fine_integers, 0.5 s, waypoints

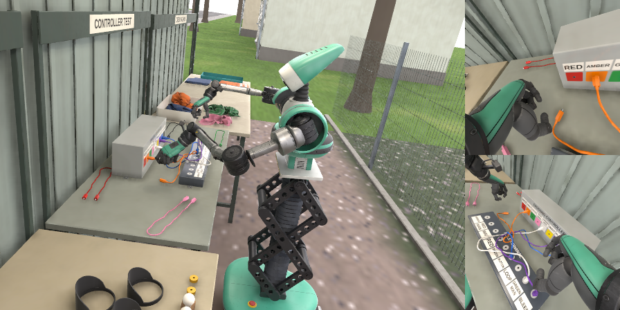R 488 -413 1035, -15 25 -96, 87 49 -1, 16, tips 17 25 107, 17 68 108, 6 44 75, -10 41 66, -21 39 60. L 594 25 925, 13 -19 -97, -83 -56 0, 14, tips 17 -27 107, 17 -68 107, 6 -44 74, -10 -40 66, -22 -39 60. Base. Camera 322 1640 1646, -2 -93 -36, -99 -3 13
48836,-41301,103513,-14469,-24860,-2071,1616,1700,2499,10655,1718,6848,10778,581,4383,7457,-979,4052,6613,-2146,3925,5957,59366,2468,92495,26670,-14095,3130,1436,1714,-2654,10654,1716,-6790,10741,641,-4390,7373,-980,-4033,6571,-2150,-3892,5956,0,0,0

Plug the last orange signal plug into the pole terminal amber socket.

48842,-41296,103497,-14466,-24860,-2079,1599,1620,2509,10642,1713,6817,10774,560,4382,7534,-982,4052,6585,-2108,3951,5872,59699,886,90050,29814,-6739,4017,1446,1677,-2638,10643,1690,-6798,10743,639,-4392,7384,-982,-4034,6580,-2131,-3893,5964,-5,4,0
